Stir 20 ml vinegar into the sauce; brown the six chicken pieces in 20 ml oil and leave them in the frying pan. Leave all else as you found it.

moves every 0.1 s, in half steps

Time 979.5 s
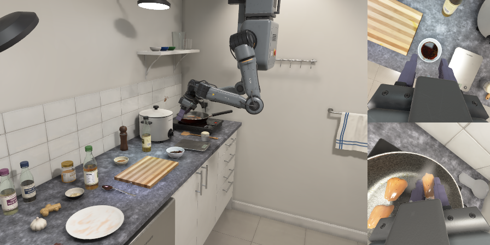C516 R505647838440574530478448583023e613583776 L497614667459591508520500598046e599584633

R494494503566428480500
R494498503568430481500
R494502503569432479500
R494502503571434480500e514480549
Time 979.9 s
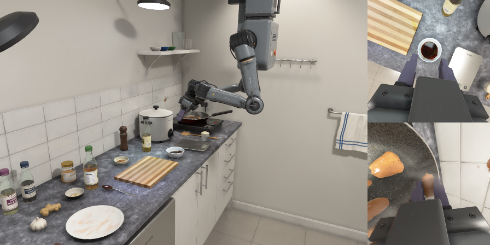C516 R504646839434568533437426524023e620579790 L497614667459591508520500598046e599584633

R491504504572436479500
R494512503575438478500
R493514505576440479500
R494518503578442480500
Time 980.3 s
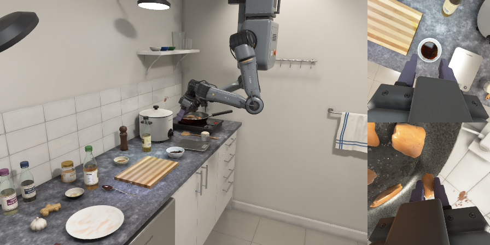C516 R502648839428559536431445452023e619574799 L497614667459591508520500598046e599584633

R494518503580444481500
R496520500574448482500
R505526496546468487500
R514530492517488494500
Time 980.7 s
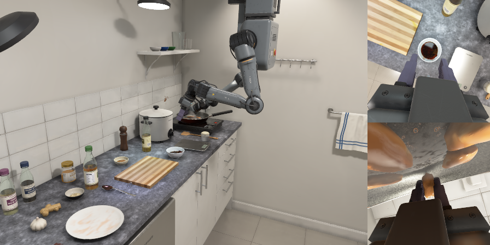C516 R502653840422550537452489413023e615572801 L497614667459591508520500598046e599584633

R523526488503496495500
R527516488496500491500
R523508492488500480500
R516506493484500468500e512486527
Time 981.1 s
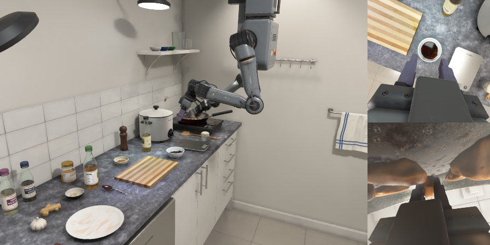C516 R507657837426558534453491412023e618571803 L497614666459591508520500598046e599584633

R512504495485500466500
R511504493486500472500
R507502495491500483500
R504502498497500494500
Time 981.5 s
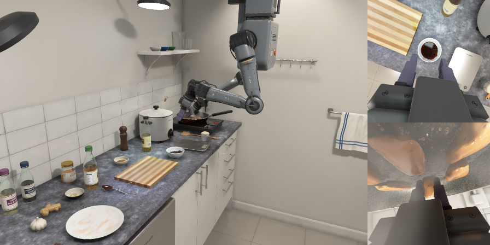C516 R509657836439574528451492413023e618569807 L497614667459591508520500598046e599584633

hold
hold
hold
hold
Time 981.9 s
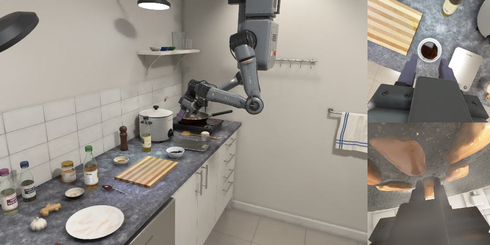C516 R509658836439574528451493413023e618568807 L497614667459591508520500598046e599584633

hold
R498500499504500509500
R497496501510500519500
R497494501514500528500
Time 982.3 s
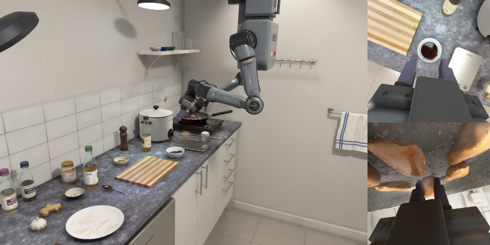C516 R509657836434569531451492413023e619570806 L497614667459591508520500598046e599584633

R495492502516500532500
R495492502517500535500
R495492502515500534500
R500500500511500522500
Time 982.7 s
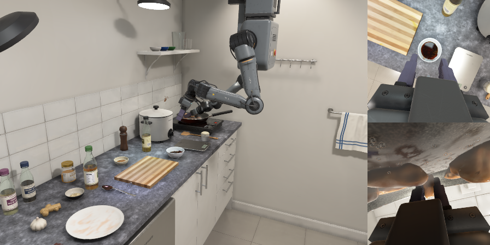C516 R508656837420546537454490412023e620574799 L497614667459591508520500598046e599584633

R504510498
hold
hold
hold
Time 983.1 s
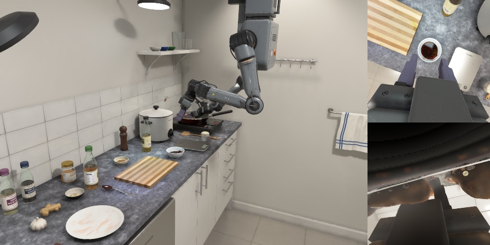C516 R508657836418543538454491412023e619575797 L497614667459591508520500598046e599584633

R502502501
hold
hold
R505500498502500501517
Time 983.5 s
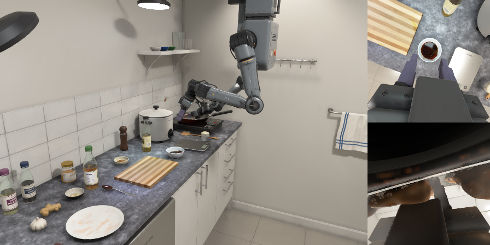C516 R508657836418543538454491412023e619575797 L497614667459591508520500598046e599584633

R511500497
R509500496
hold
R500500500
